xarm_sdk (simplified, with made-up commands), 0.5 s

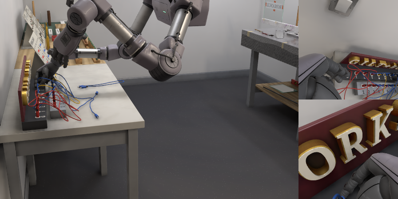R 639 -303 63, 35 60 -72, 65 -71 -27, 3, tips 12 34 124, 21 58 127, 5 45 63, -12 43 56, -28 40 51. L 498 250 368, -33 -83 -46, -84 3 55, 96, tips 15 12 123, 26 -105 124, 5 -106 125, -16 -106 122, -40 -102 103. Base. Camera 580 1627 648, -25 -91 -34, -96 26 0
right.set_servo_cartesian([639.1, -303.2, 63.2, -159.7, -39.6, 29.5])
right.set_gripper_position(23)
right.move_thumb(11.5, 34.0, 124.4)
right.move_index(21.3, 57.8, 126.7)
right.move_middle(5.0, 45.3, 62.9)
right.move_ring(-11.8, 43.2, 56.1)
right.move_little(-27.8, 40.4, 51.2)
left.set_servo_cartesian([497.6, 250.0, 368.5, 129.9, -44.3, -51.8])
left.set_gripper_position(850)
left.move_thumb(15.1, 12.0, 123.1)
left.move_index(25.9, -105.4, 124.4)
left.move_middle(5.0, -106.2, 125.3)
left.move_ring(-16.1, -106.3, 121.7)
left.move_little(-39.7, -102.1, 103.2)
base.move(0.0, 0.0, 0.0)

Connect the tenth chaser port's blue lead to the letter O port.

right.set_servo_cartesian([640.3, -299.8, 79.6, -162.4, -39.9, 31.1])
right.set_gripper_position(70)
right.move_thumb(12.5, 30.6, 124.0)
right.move_index(21.4, 62.0, 125.7)
right.move_middle(5.0, 44.3, 65.9)
right.move_ring(-11.8, 42.2, 59.1)
right.move_little(-27.8, 39.3, 53.2)
left.set_servo_cartesian([497.6, 250.0, 368.4, 129.9, -44.3, -51.8])
base.move(0.0, -0.1, 0.0)
